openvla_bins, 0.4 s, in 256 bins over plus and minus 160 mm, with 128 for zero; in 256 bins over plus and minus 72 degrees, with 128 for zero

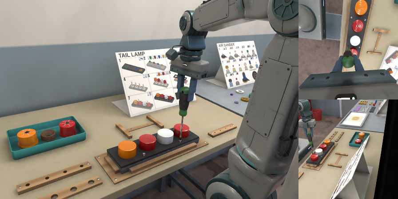R 117 -14 747, -6 91 40, -73 -31 60, 31. Base. Camera 1351, 6 -92 -40

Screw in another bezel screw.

129 128 129 123 209 164 50 128 128 128
